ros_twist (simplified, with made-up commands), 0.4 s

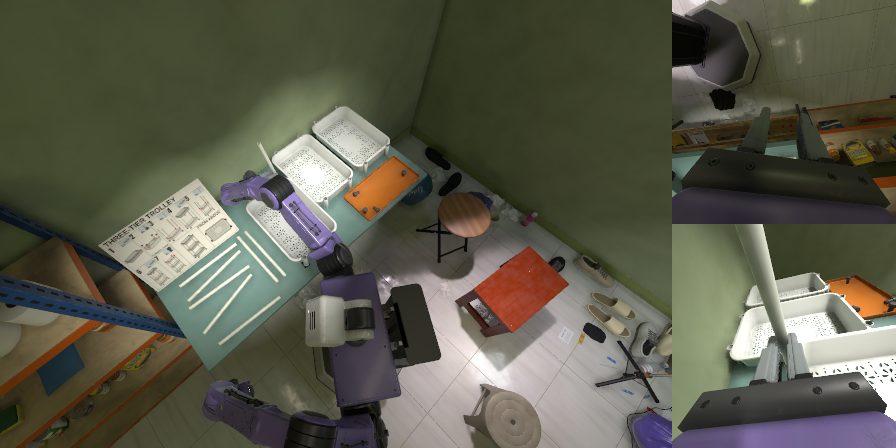R 266 -721 173, -79 -53 -30, -56 83 -1, 13. L 429 104 145, 0 -1 -100, 97 25 0, 38. Base. Camera 97 87 1259, -5 -43 -90, -99 16 -2

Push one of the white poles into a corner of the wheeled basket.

right_twist: {linear: {x: 0.004, y: 0.003, z: 0.029}, angular: {x: 0.00, y: 0.00, z: 0.00}}
right_gripper: {position: 0.000}
left_twist: {linear: {x: 0.000, y: 0.000, z: 0.000}, angular: {x: 0.00, y: 0.00, z: 0.00}}
left_gripper: {position: 0.038}
cmd_vel: {linear: {x: 0.000, y: 0.000}, angular: {z: 0.000}}
